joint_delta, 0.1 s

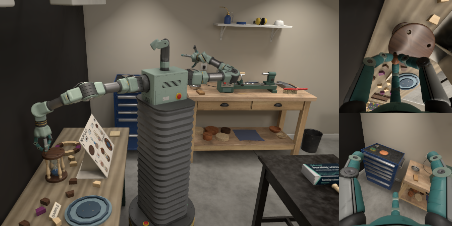R joints 94 114 -65 138 -139 57 -37, 384 -512 587, 96 -19 -19, -24 -92 -29, 142, tips 0 -82 147, 71 41 147, -71 41 147. L joints 69 113 -106 59 -85 77 -142, 32 806 217, 0 0 -100, 53 -85 0, 13, tips 0 14 146, 13 -7 146, -13 -7 146. Torso joints 498. Base. Camera -1510 1016 1014, 76 -53 -37, -56 -83 4

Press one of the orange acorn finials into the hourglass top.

L502497494492502498495487t500487493i481510488m517509489 B500500500
